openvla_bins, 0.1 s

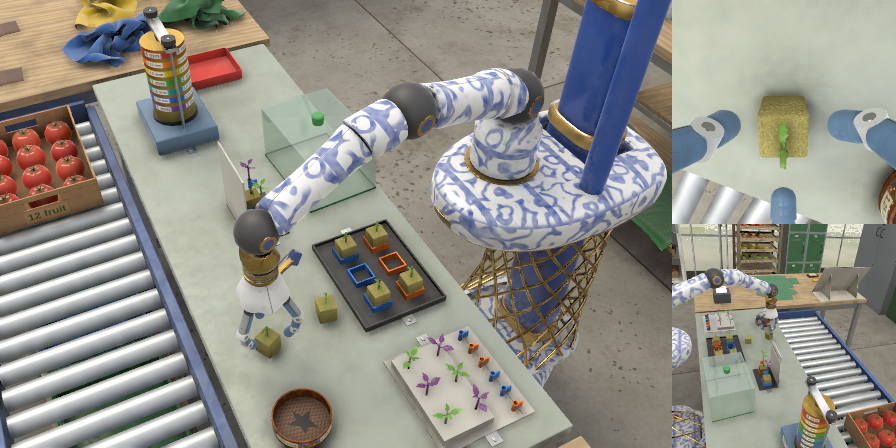R -127 192 1293, 0 71 70, 41 64 -65, 62, tips 0 -39 146, 34 20 147, -34 19 146. Base. Camera 1105, 0 -72 -70

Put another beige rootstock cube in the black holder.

127 132 132 128 128 128 97 128 130 128 126 127 128 130 127 128 128 128 128
